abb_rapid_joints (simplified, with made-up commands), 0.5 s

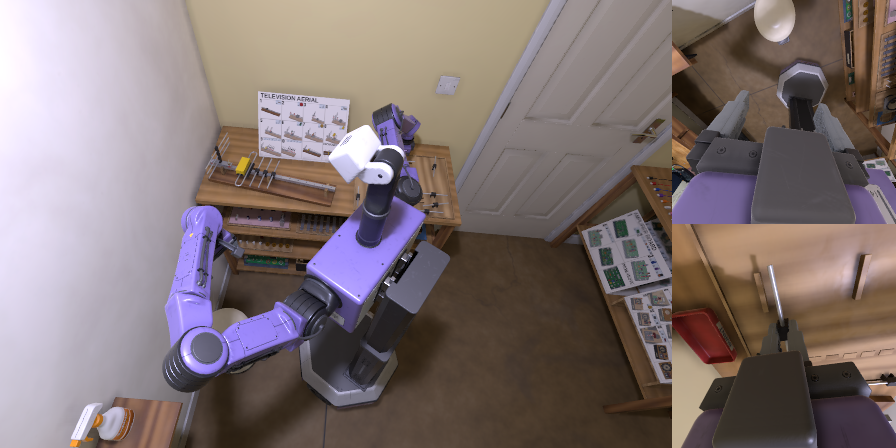R joints 112 40 -53 74 67 -58 67, 273 -721 50, 0 0 -100, -57 82 0, 15. L joints 170 53 27 126 -24 -94 73, 380 250 323, 0 0 -100, 0 -100 0, 94. Torso joints 786. Base. Camera -123 451 1233, 29 -47 -83, -80 -59 6
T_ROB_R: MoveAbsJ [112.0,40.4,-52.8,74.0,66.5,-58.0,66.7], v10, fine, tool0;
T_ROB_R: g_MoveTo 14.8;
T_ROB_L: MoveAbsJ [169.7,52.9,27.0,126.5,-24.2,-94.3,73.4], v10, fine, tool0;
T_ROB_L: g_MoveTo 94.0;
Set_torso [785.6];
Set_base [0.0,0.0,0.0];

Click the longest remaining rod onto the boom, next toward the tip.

T_ROB_R: MoveAbsJ [119.9,27.3,-55.0,86.7,66.0,-57.3,60.0], v150, fine, tool0;
T_ROB_R: g_MoveTo 0.0;
T_ROB_L: MoveAbsJ [169.7,53.0,26.9,126.5,-24.3,-94.3,73.3], v10, fine, tool0;
Set_base [-0.1,0.0,0.0];
